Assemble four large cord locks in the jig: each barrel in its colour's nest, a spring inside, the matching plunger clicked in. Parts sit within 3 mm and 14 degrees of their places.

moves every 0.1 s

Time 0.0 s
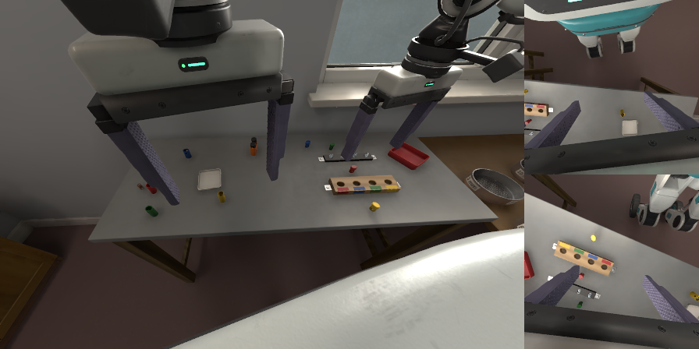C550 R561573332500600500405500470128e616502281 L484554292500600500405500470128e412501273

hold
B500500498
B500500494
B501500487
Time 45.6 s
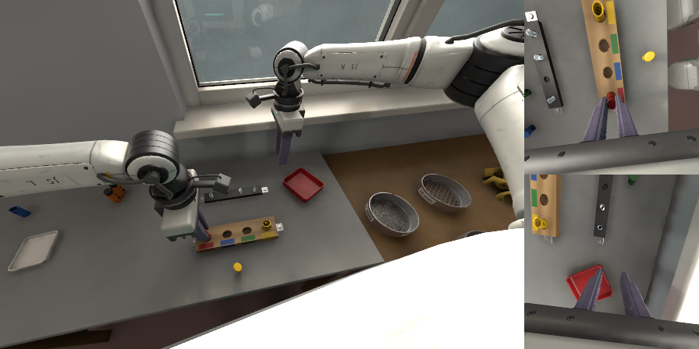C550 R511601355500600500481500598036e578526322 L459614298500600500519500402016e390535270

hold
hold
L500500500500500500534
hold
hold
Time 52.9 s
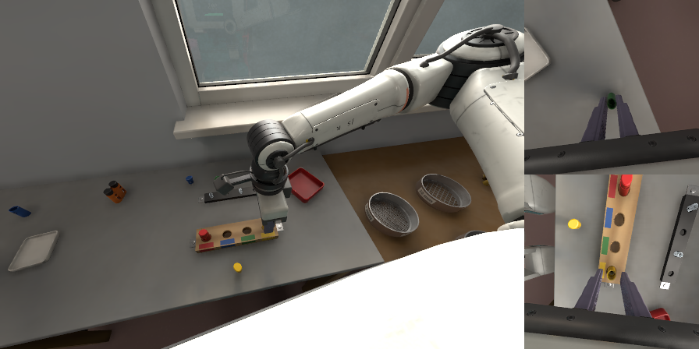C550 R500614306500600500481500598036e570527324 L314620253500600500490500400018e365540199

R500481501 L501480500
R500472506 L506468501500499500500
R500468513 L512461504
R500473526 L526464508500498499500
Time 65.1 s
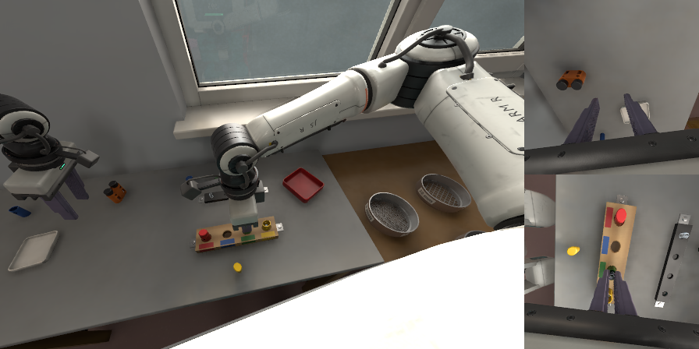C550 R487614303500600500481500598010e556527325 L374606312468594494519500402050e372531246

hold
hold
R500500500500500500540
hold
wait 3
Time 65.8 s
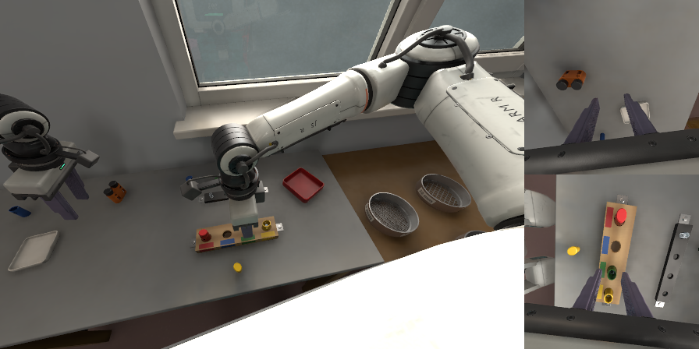C550 R487614303500600500481500598039e556527325 L374606312468594494519500402050e372531246

hold
hold
hold
R499495500
R500486500e501489498
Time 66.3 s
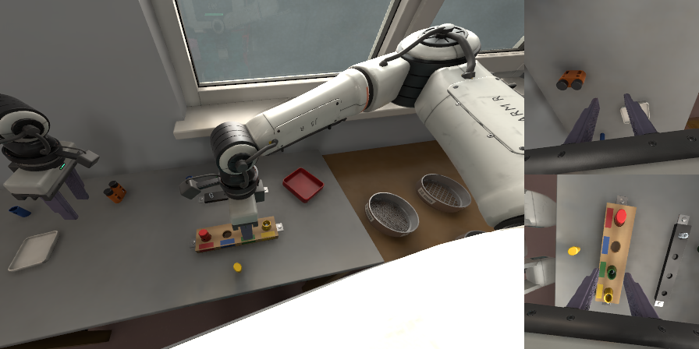C550 R486613303500600500481500598050e556527325 L374606312468594494519500402050e372531246

R496481506500497499500
R489482517501492498500
R483487528501488496500
R480493534501487496500
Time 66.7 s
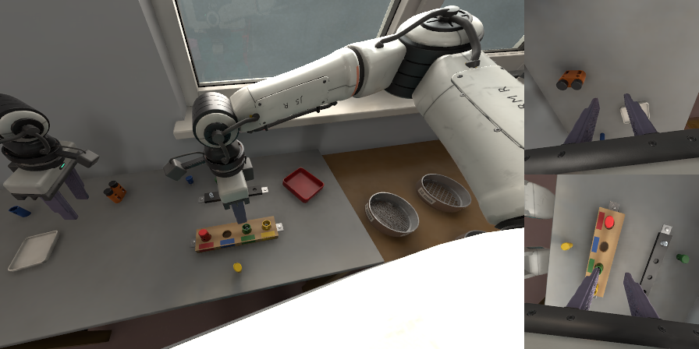C550 R481606312504600501469500595050e552523324 L374606312468594494519500402050e372531246

R478497536502486496500
R477499538502486496500
R476500538502486496500
R477501538503486496500
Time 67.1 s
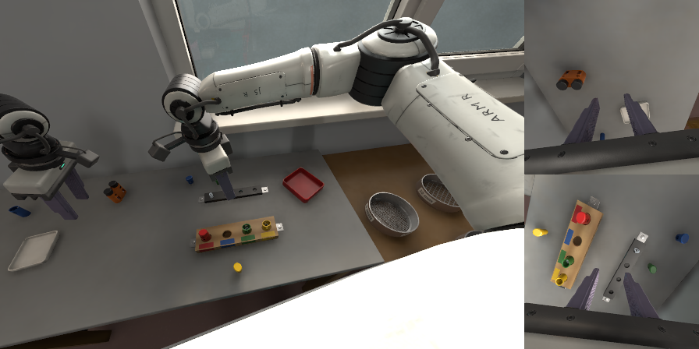C550 R471605329510599504449501586050e540525323 L374606312468594494518500402050e372531246

R477502538504486497500
R477504538504486497500
R479509535504486497500
R481516530504487498500
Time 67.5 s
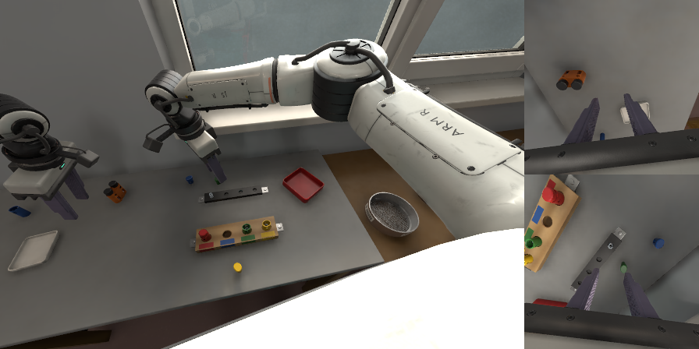C550 R461608344513599511433501574050e526529319 L374606312468594494518500402050e372531246

R487520522503489498500
R493520512503491498500
R497514505
R499506502502498501500
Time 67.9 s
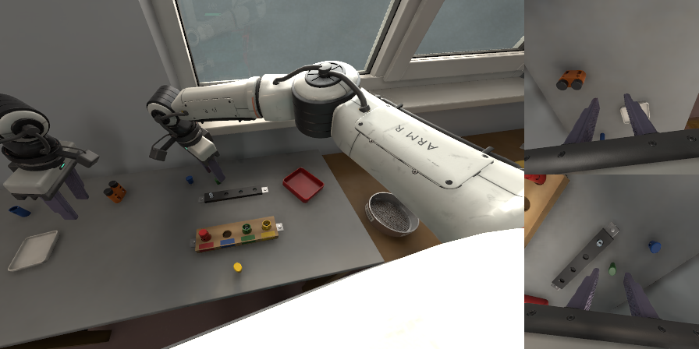C550 R458615349514598515425500566050e519535317 L374606312468594494518500402050e372531246

hold
R500500500500500500500
hold
hold
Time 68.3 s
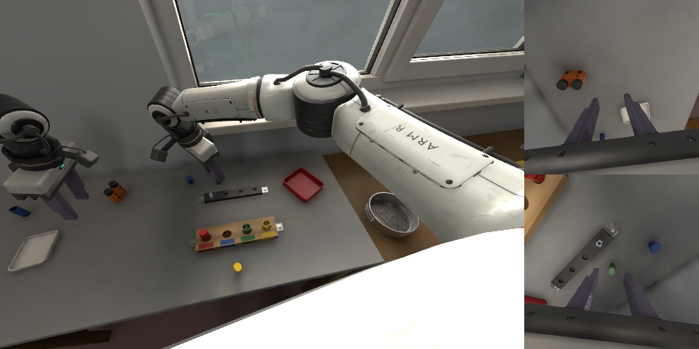C550 R458615349514598516425500566050e520535317 L374606312468594494518500402050e372531246

R500509500
R500516500500501500500
R499515500
R499509500500501500500
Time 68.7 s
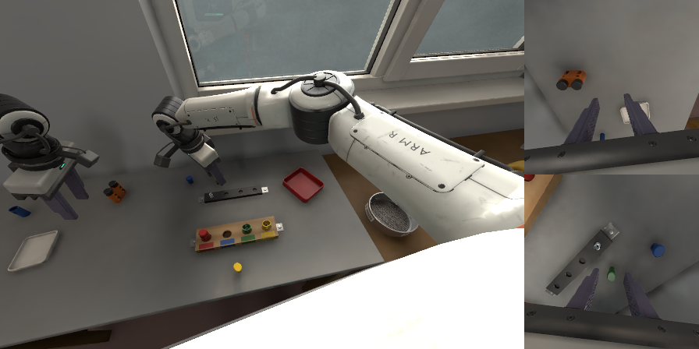C550 R458620349514598515425500567050e519538316 L374606312468594494519500402050e372531246

hold
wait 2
R500500500500500500460
R500500500500500500460
R500500500500500500460
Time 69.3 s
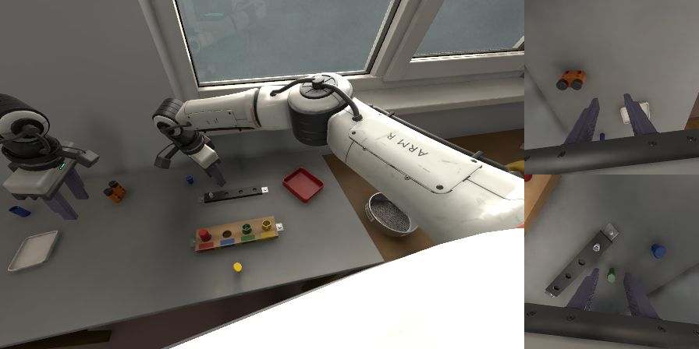C550 R458621349514598515426500567047e518538316 L374606312468594494519500402050e372531246

R500500500500500500461
hold
hold
R500494500 L494500501500500501500
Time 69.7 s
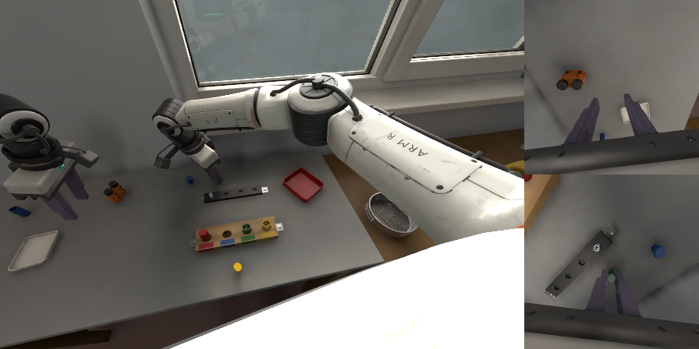C550 R458621349514598515426500567016e518538316 L374606312468594494519500402050e372531246

R500484500 L483500502500500502500
R502474498500503500500 L470500503499500503500
R505469492500508500500 L459500503499501503500
R510471483500511500500 L453500504500501504500
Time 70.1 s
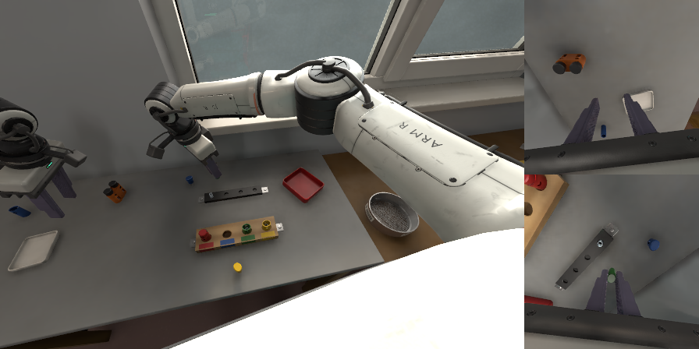C550 R459611347515598515430500571016e520532317 L362606314464593493518499402050e372532245

R516478473500513500500 L452500504500500504500
R521486466500514500500e521482507 L452500505499500505500
R524493463499514499500e521486506 L452500505499500505500
R524498462499514499500e520490505 L452500505500500505500
